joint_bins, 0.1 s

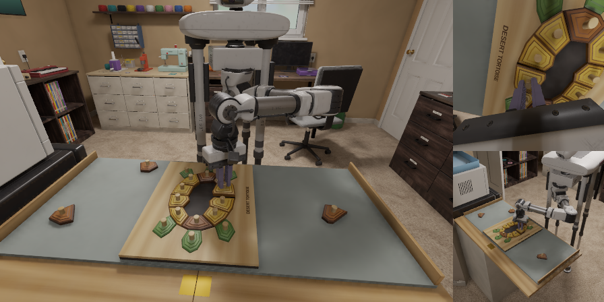R joints -45 96 82 121 80 93 84, 635 -114 59, 0 0 -100, 33 -95 0, 13. Torso joints 512. Base. Camera 1147 -193 449, -86 14 -48, 16 99 1

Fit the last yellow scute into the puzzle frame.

128 127 129 128 129 127 128 1 128 128 128 128
